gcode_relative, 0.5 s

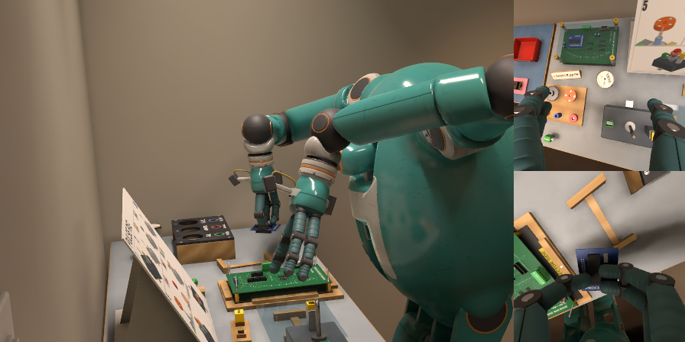R 306 -222 104, -4 -1 -100, -43 -90 2, 8, tips 0 -18 130, 12 8 130, -12 7 131. L 382 422 202, 43 23 -87, 6 -97 -23, 126, tips 0 75 145, 12 -74 147, -12 -74 147. Base. Camera 605 1688 600, -14 -97 -18, -99 16 -7

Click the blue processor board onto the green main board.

T1 G91 G1 X34.6 Y106.8 Z-7.1 A1.6 B0.3 C22.7 S0.0
T1 M100 (middle) 0.0 -1.1 -0.2
